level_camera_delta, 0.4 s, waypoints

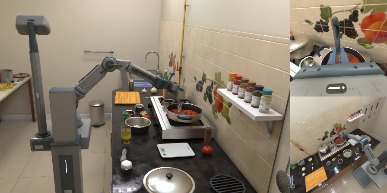R 281 518 1761, 78 38 50, 54 1 -84, 12. Base. Camera 861, 1 31 95, 100 -3 0

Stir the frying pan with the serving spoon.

R500510499500500500488 B500500500
